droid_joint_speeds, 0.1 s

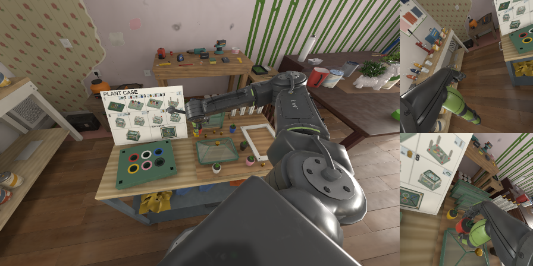R joints 91 62 -108 116 48 -88 113, 459 -341 135, 0 0 -100, 61 -79 0, 34, tips 15 23 124, 24 71 125, 6 71 125, -10 42 56, -22 41 51. L joints 69 124 -49 132 105 -63 15, 278 425 344, 0 0 -100, -100 0 0, 96, tips 15 12 123, 21 -106 124, 4 -106 125, -13 -107 122, -28 -104 102. Torso joints 457. Base. Head -39 48. Camera 83 -49 625, 53 -42 -74, -63 -78 0

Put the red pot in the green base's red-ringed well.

[-0.17, -0.61, 0.14, -0.16, -0.02, -0.07, 0.11, 0.80, 0.000, 0.000, 0.000, 0.000, 0.000, 0.000, 0.000, 0.000, 0.000, 0.000, 0.000, 0.000, 0.000, 0.000, 0.000, 0.00, 0.00, 0.00, 0.00, 0.00, 0.00, 0.00, 0.00, 0.000, 0.000, 0.000, 0.000, 0.000, 0.000, 0.000, 0.000, 0.000, 0.000, 0.000, 0.000, 0.000, 0.000, 0.000, 0.000, 0.000, 0.000, 0.00, 0.00, 0.00]
